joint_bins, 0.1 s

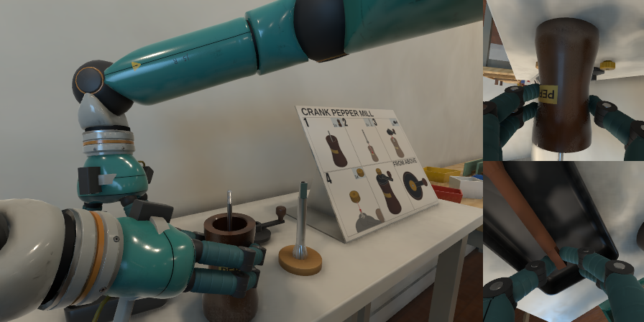R joints 96 46 -92 80 -70 78 10, 490 -129 42, -19 6 -98, -76 -64 11, 13, tips 0 -16 145, 12 4 144, -12 25 146. L joints 70 25 -74 103 -135 25 112, 380 -223 76, 14 -90 -41, 99 16 -1, 47, tips 0 32 145, 12 -31 146, -12 -33 146. Torso joints 479. Base. Camera 177 -63 230, 73 -66 -17, -67 -74 0

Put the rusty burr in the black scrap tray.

126 127 128 127 128 127 127 0 128 129 128 128 128 128 128 128 128 128 128 128 128 128 128 128 63 128 128 128 128 128 128 128 128 128 128 128 128 128
